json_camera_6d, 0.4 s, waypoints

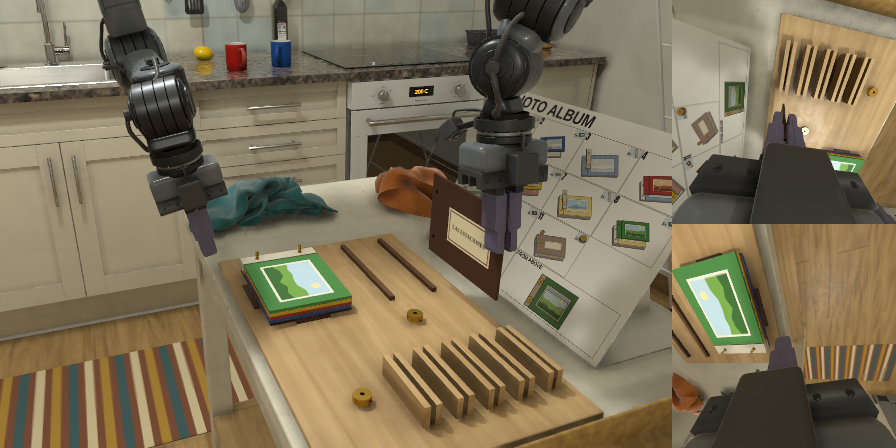R -186 30 880, 19 87 45, -91 33 -25, 0. L 203 21 752, 4 96 26, -93 13 -35, 8. Base. Camera 1283, 1 -92 -40
{"right": {"position": [-0.186, 0.030, 0.880], "rotation": [0.369, 0.366, -0.854, -0.910, 0.328, -0.253], "gripper": 0.000}, "left": {"position": [0.203, 0.021, 0.752], "rotation": [0.370, 0.227, -0.901, -0.928, 0.133, -0.348], "gripper": 0.008}, "base": [0.000, 0.000, 0.000]}

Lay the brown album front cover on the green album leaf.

{"right": {"position": [-0.187, 0.030, 0.880], "rotation": [0.369, 0.366, -0.855, -0.911, 0.327, -0.253], "gripper": 0.000}, "left": {"position": [0.152, -0.001, 0.802], "rotation": [0.375, 0.215, -0.902, -0.915, -0.073, -0.398], "gripper": 0.000}, "base": [0.000, 0.000, 0.000]}
